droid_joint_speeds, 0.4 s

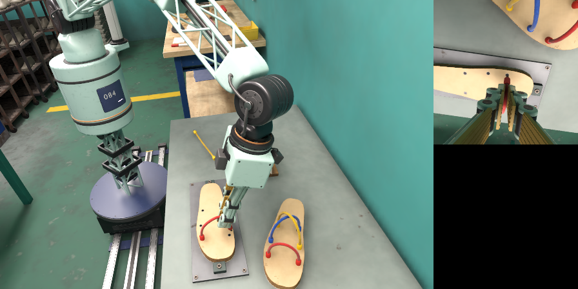R joints 11 70 55 -14 66 132, 972 -265 883, -22 -19 -96, 69 -73 -1, 5. Torso joints 227. Base. Camera 1294 -630 1465, -54 61 -59, 79 61 -9

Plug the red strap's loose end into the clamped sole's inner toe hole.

[-0.10, 0.23, -0.42, -0.24, 0.47, 0.10, 1.00, 0.000, 0.000, 0.000, 0.000]
